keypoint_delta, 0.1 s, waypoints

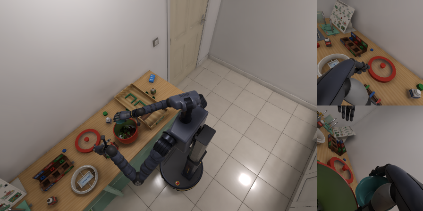R -412 1297 703, -62 78 11, -77 -57 -29, 86, tips 22 -6 125, 22 95 125, 0 95 129, -19 89 124, -43 72 111. L -495 1208 462, -14 70 70, 93 -15 33, 96, tips 15 12 123, 21 -106 124, 4 -106 125, -13 -107 122, -28 -104 102. Base. Camera 1501, -4 84 55, 100 5 0

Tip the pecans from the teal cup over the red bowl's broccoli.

R495487540518504439529531479t492536501i499490501m503488500r503486499l508491500 L501499500
